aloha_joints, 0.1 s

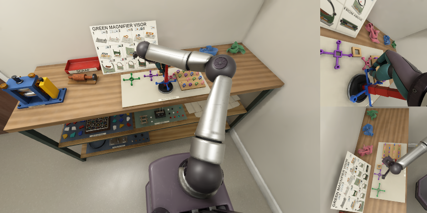R joints 21 62 72 75 -99 93 79, 655 32 97, -15 -27 -95, 81 -58 3, 0, tips 15 38 124, 17 51 125, 7 45 63, -10 43 56, -22 42 51. Torso joints 628. Base. Camera 15 144 643, 57 -8 -82, -13 -99 0
[0.374, 1.088, 1.263, 1.316, -1.735, 1.628, 1.385, 0.00, 0.015, 0.038, 0.124, 0.017, 0.051, 0.125, 0.007, 0.045, 0.063, -0.010, 0.043, 0.056, -0.022, 0.042, 0.051, 0.628, 0.000, 0.000, 0.000]

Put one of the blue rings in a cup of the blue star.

[0.374, 1.088, 1.264, 1.316, -1.735, 1.628, 1.385, 0.02, 0.015, 0.032, 0.124, 0.016, 0.059, 0.125, 0.007, 0.045, 0.063, -0.010, 0.042, 0.057, -0.022, 0.042, 0.052, 0.628, 0.000, 0.000, 0.000]
